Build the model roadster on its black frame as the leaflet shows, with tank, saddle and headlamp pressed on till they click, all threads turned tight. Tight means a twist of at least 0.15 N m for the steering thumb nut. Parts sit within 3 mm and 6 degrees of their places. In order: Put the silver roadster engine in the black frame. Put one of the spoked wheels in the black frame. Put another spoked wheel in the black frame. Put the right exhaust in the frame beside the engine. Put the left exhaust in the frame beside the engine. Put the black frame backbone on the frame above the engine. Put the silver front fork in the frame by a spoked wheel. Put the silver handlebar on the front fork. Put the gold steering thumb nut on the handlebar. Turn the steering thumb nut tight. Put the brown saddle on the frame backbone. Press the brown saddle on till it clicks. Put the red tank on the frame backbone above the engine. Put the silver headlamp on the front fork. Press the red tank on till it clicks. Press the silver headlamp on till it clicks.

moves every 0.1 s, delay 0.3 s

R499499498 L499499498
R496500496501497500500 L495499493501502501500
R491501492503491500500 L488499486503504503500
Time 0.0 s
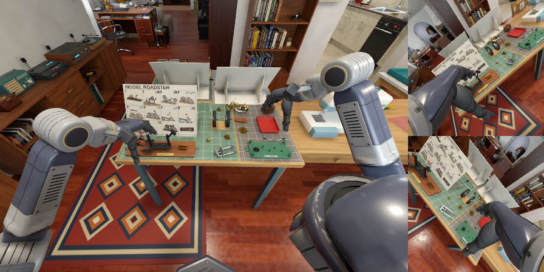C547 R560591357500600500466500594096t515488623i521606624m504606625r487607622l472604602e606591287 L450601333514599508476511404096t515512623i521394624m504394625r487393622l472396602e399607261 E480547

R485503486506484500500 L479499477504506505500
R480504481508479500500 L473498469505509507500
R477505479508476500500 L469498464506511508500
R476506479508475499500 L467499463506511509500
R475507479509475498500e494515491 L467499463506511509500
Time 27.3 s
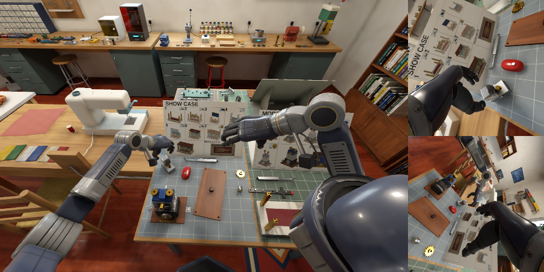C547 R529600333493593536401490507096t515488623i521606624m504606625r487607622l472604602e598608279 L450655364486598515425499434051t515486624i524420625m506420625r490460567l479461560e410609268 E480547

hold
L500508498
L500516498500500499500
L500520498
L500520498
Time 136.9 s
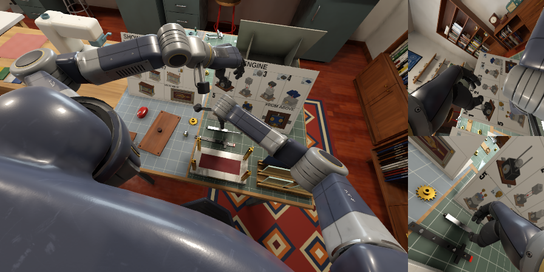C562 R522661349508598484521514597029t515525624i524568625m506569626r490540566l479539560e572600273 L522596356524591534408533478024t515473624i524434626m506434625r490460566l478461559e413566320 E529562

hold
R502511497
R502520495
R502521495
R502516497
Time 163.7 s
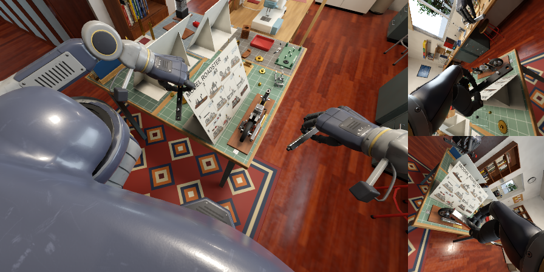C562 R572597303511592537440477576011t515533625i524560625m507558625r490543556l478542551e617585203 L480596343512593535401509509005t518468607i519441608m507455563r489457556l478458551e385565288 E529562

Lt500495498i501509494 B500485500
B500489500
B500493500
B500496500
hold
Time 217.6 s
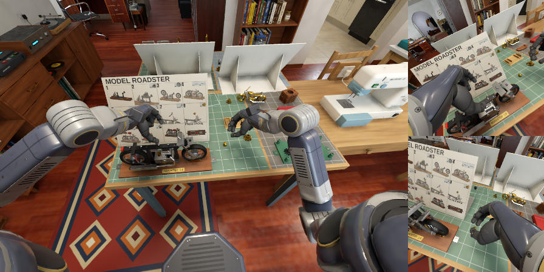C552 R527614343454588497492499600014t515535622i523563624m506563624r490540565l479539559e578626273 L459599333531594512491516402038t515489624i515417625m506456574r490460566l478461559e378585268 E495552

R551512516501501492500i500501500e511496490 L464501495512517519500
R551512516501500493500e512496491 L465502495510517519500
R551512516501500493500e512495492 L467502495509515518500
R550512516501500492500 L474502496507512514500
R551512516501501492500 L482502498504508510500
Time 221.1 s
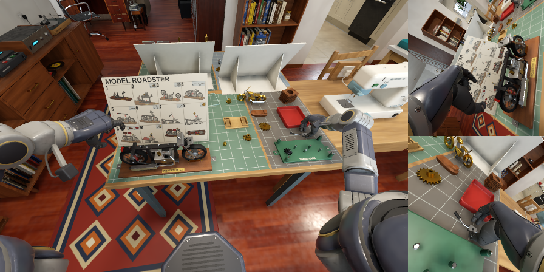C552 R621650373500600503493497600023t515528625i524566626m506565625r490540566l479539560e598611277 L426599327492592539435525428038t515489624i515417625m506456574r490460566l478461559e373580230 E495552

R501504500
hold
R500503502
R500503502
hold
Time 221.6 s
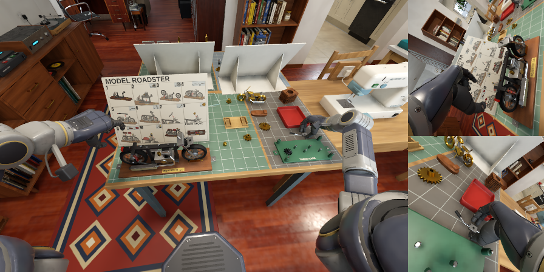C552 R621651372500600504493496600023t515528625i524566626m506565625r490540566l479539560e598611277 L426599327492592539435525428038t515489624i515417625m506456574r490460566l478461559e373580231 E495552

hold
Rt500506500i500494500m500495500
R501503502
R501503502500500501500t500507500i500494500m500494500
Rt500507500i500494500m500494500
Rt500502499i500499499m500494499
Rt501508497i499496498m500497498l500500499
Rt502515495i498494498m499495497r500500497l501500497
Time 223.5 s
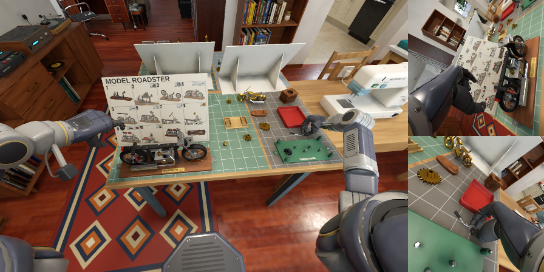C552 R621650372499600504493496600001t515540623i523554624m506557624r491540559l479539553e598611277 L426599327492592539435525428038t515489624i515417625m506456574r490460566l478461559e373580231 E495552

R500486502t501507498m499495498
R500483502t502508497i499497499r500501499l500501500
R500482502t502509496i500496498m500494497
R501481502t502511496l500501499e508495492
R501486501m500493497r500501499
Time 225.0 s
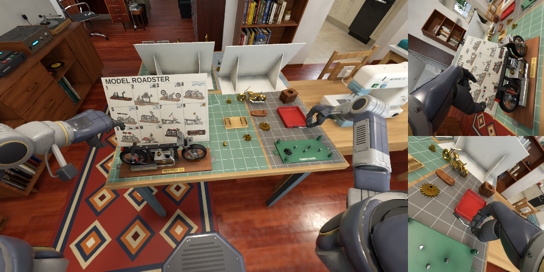C552 R617635371499600504492496600000t515542622i522552623m506559626r490543556l478541551e600609277 L426599327492592539435525428038t515489624i515417625m506456574r490460566l478461559e373580230 E495552

R475501493501500500500
R473502490502501501500
R471501489503501501500e487519477
R471501488503501501500
R471502488503501501500
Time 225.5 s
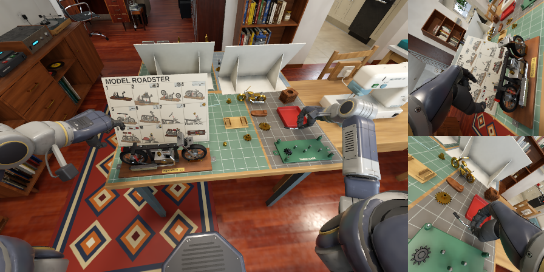C552 R604634368499600505493495600000t515542622i522552623m506559626r490543556l478541551e595616272 L426599327492592539435525428038t515489624i515417625m506456574r490460566l478461559e373580230 E495552

R471503488503501501500
R472502488503501501500
R472502488503501501500
R471502487503501501500
R471502487502501501500
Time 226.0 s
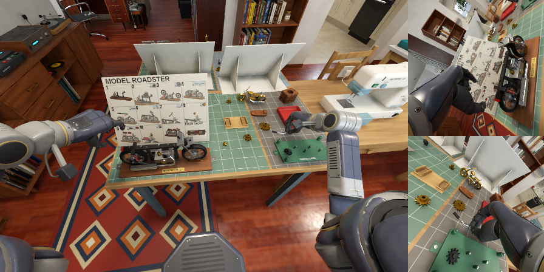C552 R588634360498599512495488599000t515542622i522552623m506559626r490543556l478541551e586625263 L426599327492592539435525428038t515489624i515417625m506456574r490460566l478461559e373580231 E495552

R471502488502501501500
R471502488503501502500
R472503488503501501500
R472504489502501501500
R473507490502500501500
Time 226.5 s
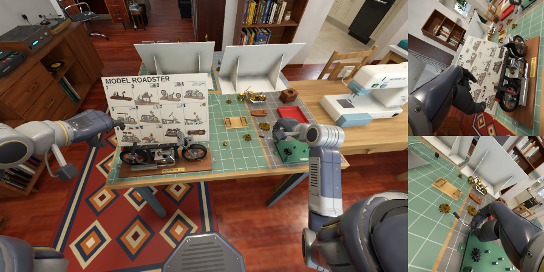C552 R572634353497598518498482598000t515542622i522552623m506559626r490543556l478541551e570632256 L426599327492592539435525428038t515489624i515417625m506456574r490460566l478461559e373580231 E495552

R475510491
R477512493501500500500
R480515494e435494483
R482517495
R482517495
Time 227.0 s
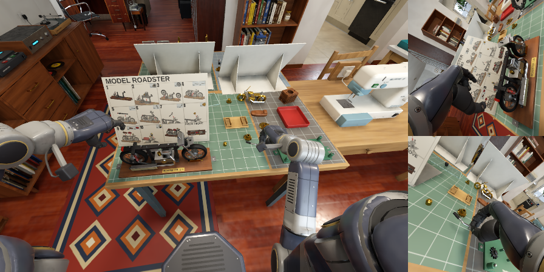C552 R559637346495597522499478597000t515542622i522552623m506559626r490543556l478541551e552635249 L427599327492592539435525428038t515489624i515417625m506456574r490460566l478461559e373580231 E495552

R483517495
R486517496
R490515498
R496512501
R500508503
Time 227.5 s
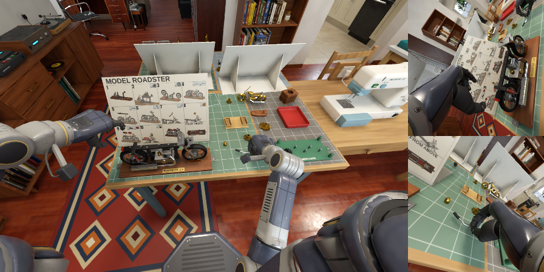C552 R548646342496597523499477597000t515542622i522552623m506559626r490543556l478541551e525630240 L427599327492592539435525428038t515489624i515417625m506456574r490460566l478461559e373580231 E495552

hold
R500503503
hold
hold
Rt501507497i500499500m499492496r500500501
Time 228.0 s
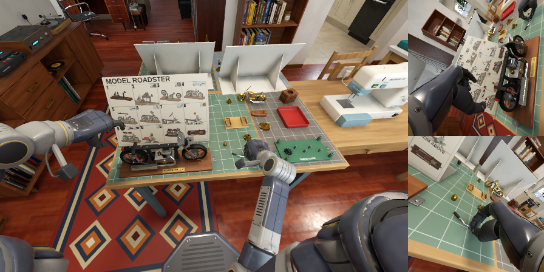C552 R546650341496597523499477597000t515543622i523552623m506560626r490543556l478541551e522629239 L427599327492592539435525428038t515489624i515417625m506456574r490460566l478461559e373580231 E495552

Rt501498500i501506501m500498498r500498503l500500502
Rt500487502i501512502m500505499r500497507l501497505
Rt500484503i501514502m500507500r500498508l501498504
Rt500482503m500508501
Rt500486501m500504500l500500502
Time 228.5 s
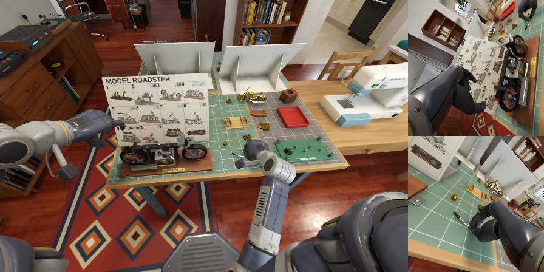C552 R546650341496597523499477597003t515541622i523558624m506560625r490541559l478541553e522629239 L427599327492592539435525428038t515489624i515417625m506456574r490460566l478461559e373580231 E495552

Rt500489501r500500502
hold
Rl501500502
R500502503
R500501503
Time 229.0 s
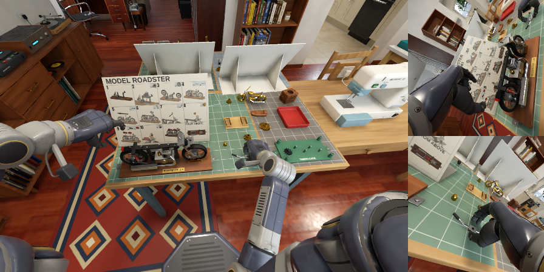C552 R546650341496597523499477597027t515526624i524567625m506568625r490540566l478539557e522629239 L427599327492592539435525428038t515489624i515417625m506456574r490460566l478461559e373580231 E495552

R500499503l500500501
R500498504498499500500t500496501e494497499
R500496506495498499500t500499500
R500494507492498499500t500505499
R499493509491498498500t500506499
R499494509490497498500
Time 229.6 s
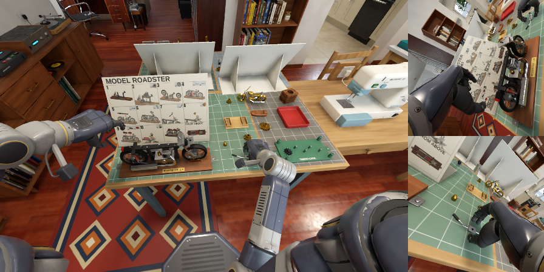C552 R546649341496598520498479598033t515520625i524567625m506568625r490540566l479539559e526631241 L427599327492592539435525428038t515489624i515417625m506456574r490460566l478461559e373580231 E495552

R500496506490497498500e573505518
R501497505491498498500e557497518
R498497505t500501500e523497510
R498499503498499500500e497500497
Re488502492
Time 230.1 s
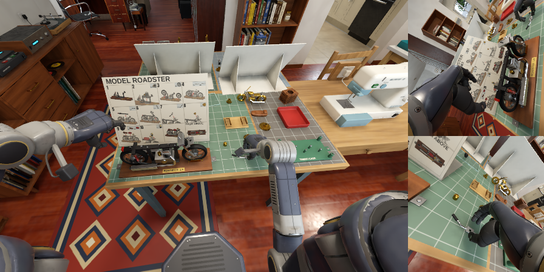C552 R546646342500600503493497600027t515526624i524567625m506568625r490540566l479539559e564634253 L427599327492592539435525428038t515489624i515417625m506456574r490460566l478461559e373580231 E495552

R500501503
hold
Rt500495501i499507501m500495497
Rt500483502i497520502m499483485
Rt500470501i495530500m499476465
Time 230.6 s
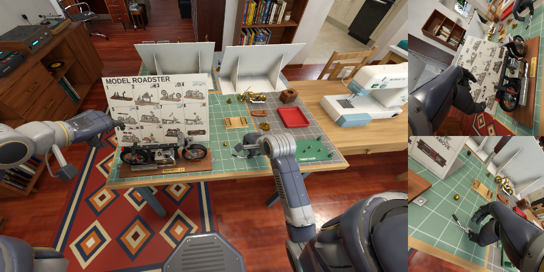C552 R545645342500600500492500600026t515526624i524567625m506568625r490540566l479539559e566633254 L427599327492592539435525428038t515489624i515417625m506456574r490460566l478461559e373580231 E495552

Rt500468498i495530497m500482460
Rt500478496i494519496m501494468
Rt500489497
Rm500501493
Rm500500497
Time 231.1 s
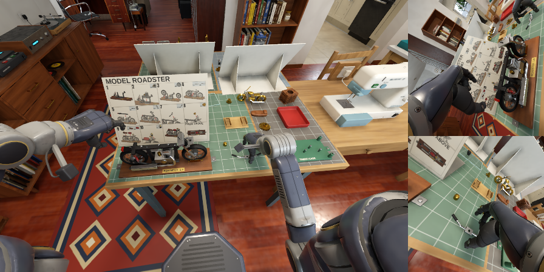C552 R545645342500600500492500600063t515494625i519601625m505543586r490540566l479539559e566633254 L427599327492592539435525428038t515489624i515417625m506456574r490460566l478461559e373580231 E495552

hold
hold
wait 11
R500492502t500511502i500488502
R500485501t500516501i499482498
R500497502500500501500t500515499i500484496
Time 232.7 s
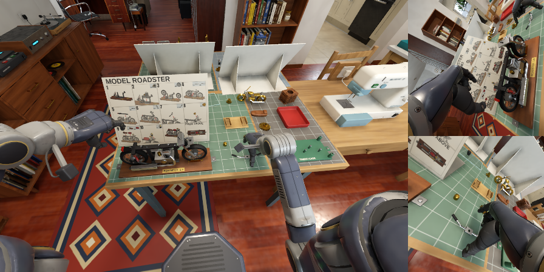C552 R545645342500600500492500600072t515487623i515606624m506544574r490540566l479539559e566633254 L427599327492592539435525428038t515489624i515417625m506456574r490460566l478461559e373580231 E495552

R500513503t500511494i500488487
R500513504t500511487i501489485
Rt501510484i501489488
Rt501510488i501490495
R500501503t501512494i501491499
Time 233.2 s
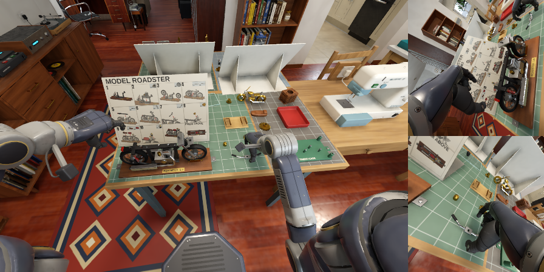C552 R545645342500600500492500600038t515509619i515580613m506544574r490540566l479539559e565633254 L427599327492592539435525428038t515489624i515417625m506456574r490460566l478461559e373580231 E495552

Rt501510498i501495500
Rt500500499i500498499
Rt500500499i501496498m500500498r500500498l500500499
Ri500499500m501500500r500500499l501500500
Rt500502500m500500501r500500501
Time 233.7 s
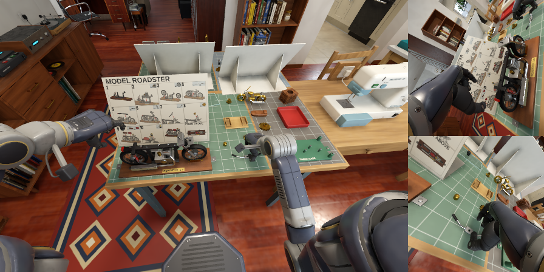C552 R545645342500600500492500600018t517523606i517569608m506544574r490540566l479539559e565633254 L427599327492592539435525428038t515489624i515417625m506456574r490460566l478461559e373580231 E495552

Rt500500501i500500501m500500501r500500501l500500501
R500504502499501500500t501501500i500501500
R500510501t500502500i500498500
R500516501500501500500i500501500
R500518503t500502500
R500516505
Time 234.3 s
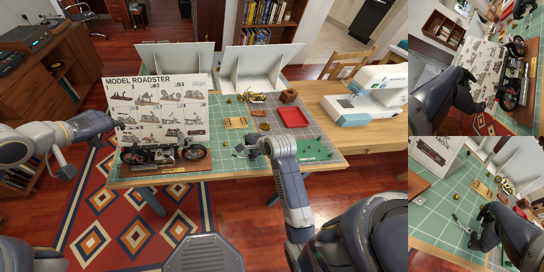C552 R546647341500600500494500600017t517523606i517568607m506544574r490540566l479539560e562634252 L427599327492592539435525428038t515489624i515417625m506456574r490460566l478461559e373580231 E495552

R500513506
R500510506
hold
hold
hold
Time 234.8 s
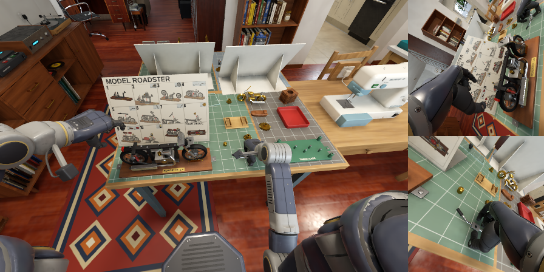C552 R546655340500600500494500600016t517526606i517569608m506544574r490540566l478539560e547635247 L427599327492592539435525428038t515489624i515417625m506456574r490460566l478461559e373580231 E495552

hold
Rt500504500i500495500
hold
Ri500495500
Rt501502500i501495500
Rt501502500i501495500
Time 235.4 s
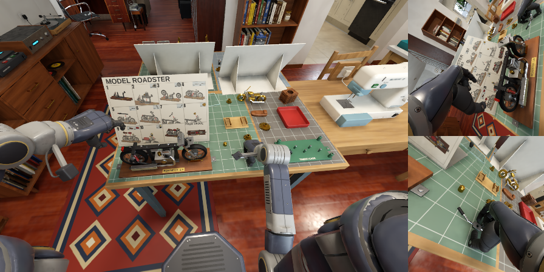C552 R546656340500600500494500600011t517528606i517565608m506544574r490540566l478539560e546635247 L427599327492592539435525428038t515489624i515417625m506456574r490460566l478461559e373580231 E495552

Rt500502500i500495500
Rt500503500i500495500
Rt500500499i500499499
Rt501502498i501497498m500500499r500500498l501500499
Rt501505497i501495496m500500497r500500497l501500497
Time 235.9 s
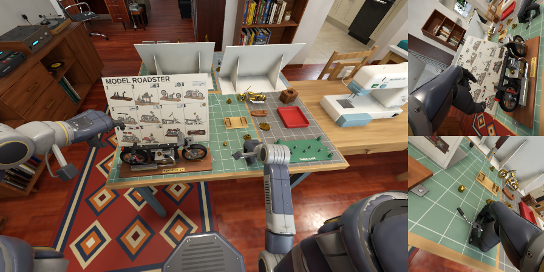C552 R546656341500600500494500600005t517531607i518559608m506543574r490540566l478539560e546635247 L427599327492592539435525428038t515489624i515417625m506456574r490460566l478461559e373580231 E495552

R500496506t500506498i501494497r500500497
R500487506t500506498i501493497m500500497r500500497l501500497
R499477505500499500500m500500497r500500497l501500497
R496471503499497499500m500500497r500500497e543497513
R491468502499492498500m500500497r500500497l500500498e546492521
R484463501499485496500i502492496m500500497r500500497l500500498e544487531
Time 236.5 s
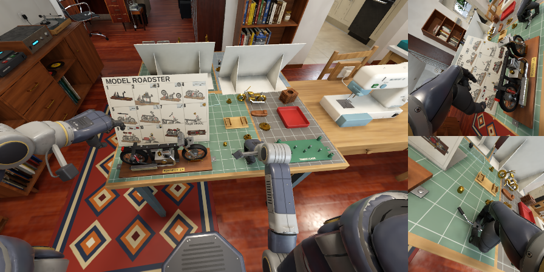C552 R546652341500600500494500600004t518532606i518559608m506544571r490540562l479539556e557635249 L427599327492592539435525428038t515489624i515417625m506456574r490460566l478461559e373580231 E495552

R477458499499479495500e541480543
R473455499498476494500m500500497r500501498l500501498e535473552
R472456500497475493500e525467558
R471457500497474493500e514463559
R467460499496473493500m500501498r499501499l500501499e504460558
